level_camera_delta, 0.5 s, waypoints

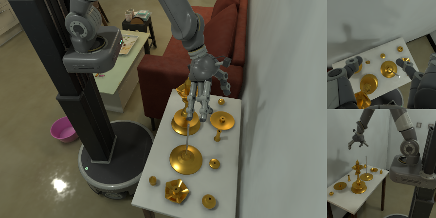R 172 571 548, 40 85 -35, -65 -1 -76, 94, tips 0 -66 176, 30 125 157, 0 52 178, -30 125 157. Base. Camera 1672, -3 74 67, 100 4 0

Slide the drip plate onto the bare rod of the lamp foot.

R580560570497490482469t500517500i500500501m500485500r500500501 B500500500
